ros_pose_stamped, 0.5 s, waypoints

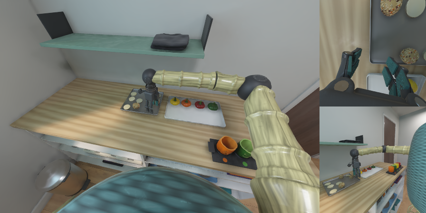R 634 162 904, -1 -1 -100, 96 -27 0, 68. Base. Head 11 45. Camera 130 15 1437, 69 13 -71, 19 -98 0
pose: {position: {x: 0.6337, y: 0.1625, z: 0.9044}, orientation: {x: 0.795, y: 0.606, z: -0.007, w: 0.002}}
gripper: {position: 0.0680}
base: {forward: 0.0000, left: 0.0000, turn_left: 0.000}
head: {pan: 0.188, tilt: 0.793}

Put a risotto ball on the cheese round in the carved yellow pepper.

pose: {position: {x: 0.6813, y: 0.3242, z: 0.8893}, orientation: {x: 0.795, y: 0.606, z: 0.001, w: 0.006}}
